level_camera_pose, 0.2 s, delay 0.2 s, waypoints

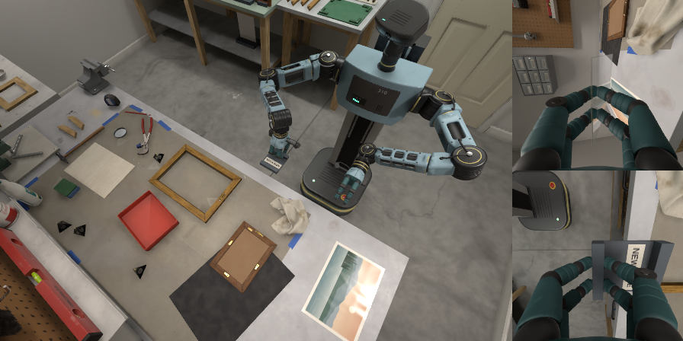R 54 933 635, 0 100 0, -58 0 -82, 9, tips 19 -12 129, 19 13 130, -19 13 130, -19 -12 129. L 274 893 385, -57 17 -80, 10 99 14, 0, tips 19 5 129, 19 -6 130, -19 -7 130, -19 4 129. Base. Camera 1047, -5 86 50, 100 6 0
R513733409500600500442500418009t500500500i500500500m500500500r500500500 L568723346443517420510599514000t500500500i500500500m500500500r500500500 B500500500

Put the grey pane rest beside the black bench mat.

R513733409500600500443500418000t500524486i500462472m500463474r500535475 Lt500484493i500541457m500541458r500474484 B467544499
